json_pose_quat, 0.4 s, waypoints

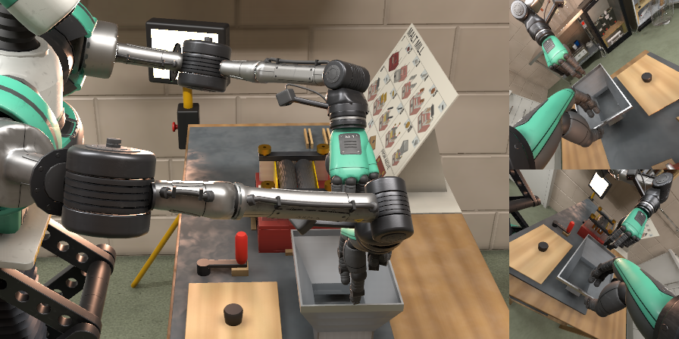R 560 -265 171, 0 1 -100, 1 100 1, 26, tips 15 26 124, 23 67 125, 7 68 125, -10 40 66, -21 39 60. L 564 -68 170, -1 0 -100, 0 100 0, 25, tips 15 -27 124, 24 -67 125, 6 -67 125, -10 -40 66, -21 -39 60. Base. Camera 385 -1152 858, 3 87 -49, 100 -4 0
{"right": {"position": [0.560, -0.265, 0.171], "rotation": [0.000, 0.003, 1.000, 0.004], "gripper": 0.026, "thumb": [0.015, 0.026, 0.124], "index": [0.023, 0.067, 0.125], "middle": [0.007, 0.068, 0.125], "ring": [-0.010, 0.040, 0.066], "little": [-0.021, 0.039, 0.060]}, "left": {"position": [0.564, -0.068, 0.170], "rotation": [0.003, 0.001, -1.000, -0.002], "gripper": 0.025, "thumb": [0.015, -0.027, 0.124], "index": [0.024, -0.067, 0.125], "middle": [0.006, -0.067, 0.125], "ring": [-0.010, -0.040, 0.066], "little": [-0.021, -0.039, 0.060]}, "base": [0.000, 0.000, 0.000]}

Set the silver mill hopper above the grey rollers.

{"right": {"position": [0.560, -0.270, 0.134], "rotation": [0.001, 0.003, 1.000, -0.003], "gripper": 0.027, "thumb": [0.015, 0.027, 0.124], "little": [-0.022, 0.039, 0.060]}, "left": {"position": [0.560, -0.068, 0.134], "rotation": [0.000, 0.000, -1.000, -0.008], "gripper": 0.026, "index": [0.024, -0.068, 0.125]}}
